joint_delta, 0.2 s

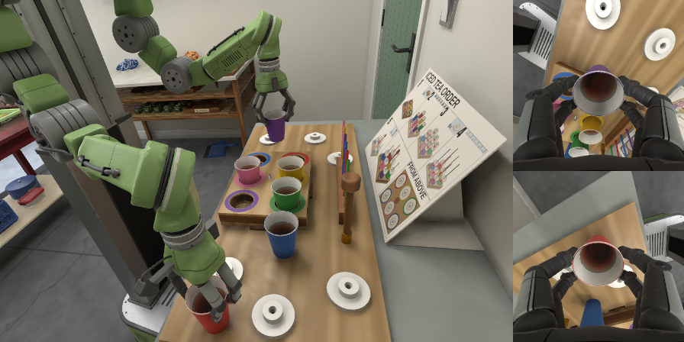R joints 18 -8 51 54 139 120 -45, 487 -332 88, 0 0 -100, -97 25 0, 54, tips 19 -35 147, 18 35 146, -18 32 146, -18 -33 146. L joints 6 -19 48 88 67 -156 -83, 427 233 162, 1 0 -100, 82 58 1, 53, tips 19 34 147, 18 -34 147, -18 -32 147, -18 33 146. Torso joints 814. Base. Camera 718 -547 524, -37 75 -55, 92 36 -12

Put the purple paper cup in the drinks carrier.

R500515461527499503498486t500510498i500485497m500486497r500515497 L442449612445531467588486t500491499i500516497m500514497r500485497 T506 B500500500
